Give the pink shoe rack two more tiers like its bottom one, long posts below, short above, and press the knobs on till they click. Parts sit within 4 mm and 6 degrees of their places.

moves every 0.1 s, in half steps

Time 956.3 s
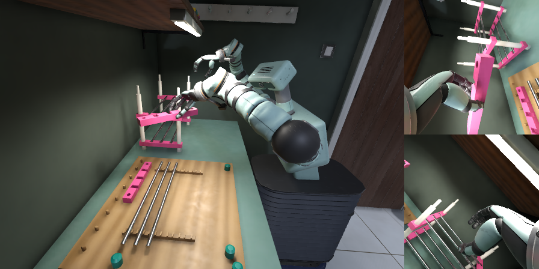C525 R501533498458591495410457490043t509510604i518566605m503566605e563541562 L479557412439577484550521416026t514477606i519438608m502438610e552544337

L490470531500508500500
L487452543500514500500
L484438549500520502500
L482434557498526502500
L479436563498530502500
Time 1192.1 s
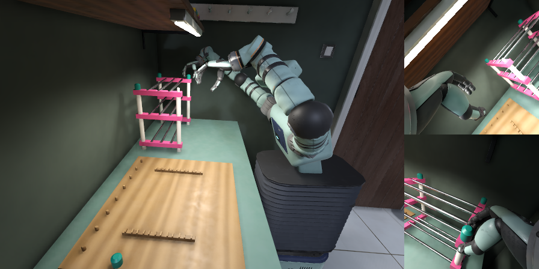C525 R482546562490585449401492506040t510510605i517563608m504562607e572550578 L505534424459591509588542479040t513488605i517436605m504435606e566538352

R501486460500500500500e499488492 L479528458496498498500t500498500i500501500m500501500
R502480444502500502500t500501500i500502500e499486492 L472538446494498498500i500499500m500499500
R515474431508500505500i500503500 L469544436492496497500
R532472418515498511500 L465548429490494495500i500498500
R546474417521498516500t500501500i500503500 L465552427490494495500
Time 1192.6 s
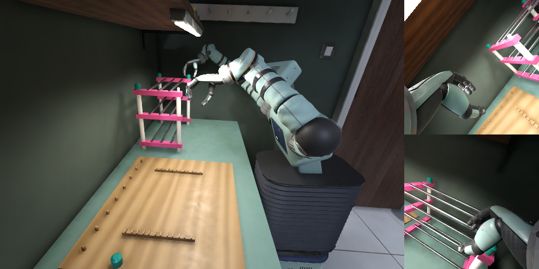C525 R485542546486588455401487505040t510510605i517565608m504562607e574547579 L497545408462592502590538480038t513486604i517436605m504435605e570546345

R552480424523498518500 L463552427488494495500
R551482430525498518500i500503499 L461552427486492495500
R549482431527498518500 L461552429486492495500
R549482431527496518500i500503499 L461550429486492495500
R549482429527496516500 L461550427486492495500
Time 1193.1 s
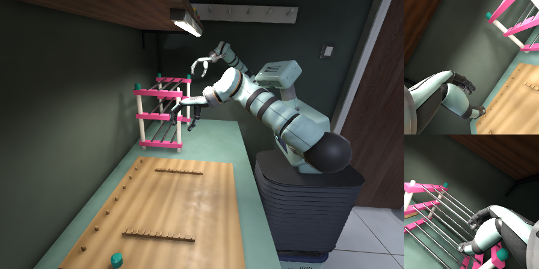C525 R496538529471592475405470499041t510511605i517568607m504562607e580544580 L487559389466594490593532481038t513486604i517436605m504435605e573553340

R547482429525498516500i500500499 L461550427486492495500
R545484431521498514500 L461550427486492495500
R538486441517498511500 L461550429484492495500e488506503
R531488454512498507500i500498500 L461550429484492495500
R522490472506498504500i500497500 L461548429486492495500
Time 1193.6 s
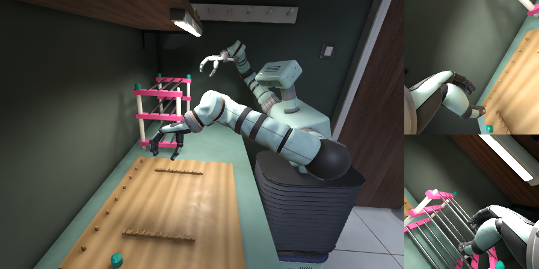C525 R508534510458591494410458490041t510511605i517568606m504562607e578538575 L475576366474593474596523485038t513486604i517436605m504435605e573556339

L461548429486492495500
L459548429484492495500
R502498502 L459548429486494495500
L461548431488494495500
L461548429486492497500
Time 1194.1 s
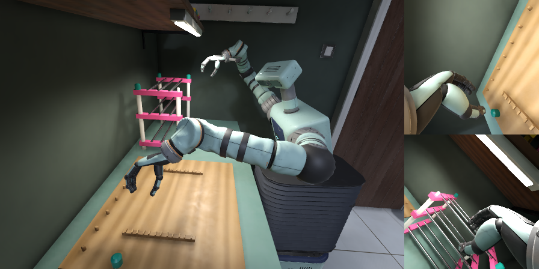C525 R509533509458590495410457489040t510511605i517565606m504562607e578537574 L465589347481591462598516489038t513486604i517436605m504435605e566560340

L461550431488494497500
L461552433490496497500e456522523
L464550439490496497500
L472542450492496499500
L480534466
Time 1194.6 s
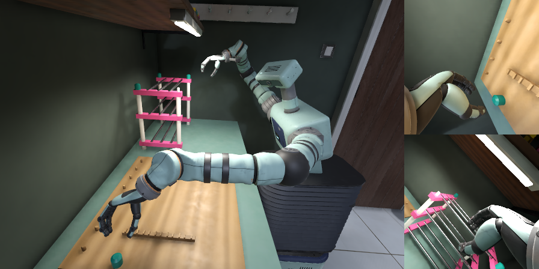C525 R509533509458590495410457489040t510511605i517565606m504562607e578537574 L454605326487587452599510493038t513486604i517436605m504435605e556567345

L487526481496498500500
L495516492
hold
hold
hold
hold
